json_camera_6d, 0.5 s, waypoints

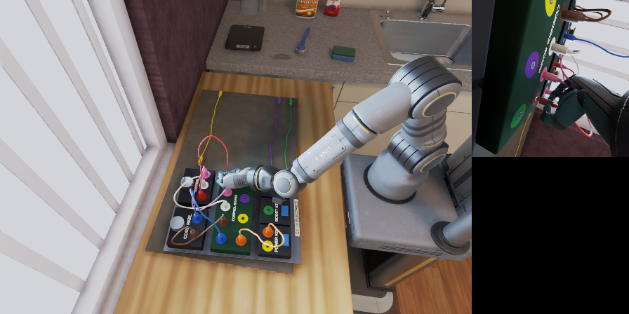R -27 45 796, -30 -28 91, -94 27 -22, 2, tips 14 28 90, 16 46 91, 6 38 53. Base. Camera 1623, -1 -61 -79
{"arm": {"position": [-0.027, 0.045, 0.796], "rotation": [0.180, 0.921, 0.345, -0.937, 0.267, -0.224], "gripper": 0.002, "thumb": [0.014, 0.028, 0.090], "index": [0.016, 0.046, 0.091], "middle": [0.006, 0.038, 0.053]}, "base": [0.000, 0.000, 0.000]}

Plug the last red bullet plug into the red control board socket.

{"arm": {"position": [-0.026, 0.046, 0.798], "rotation": [0.182, 0.920, 0.346, -0.937, 0.269, -0.222], "gripper": 0.000, "thumb": [0.017, 0.041, 0.084], "index": [0.018, 0.035, 0.084], "middle": [0.006, 0.038, 0.053]}, "base": [0.000, 0.000, 0.000]}
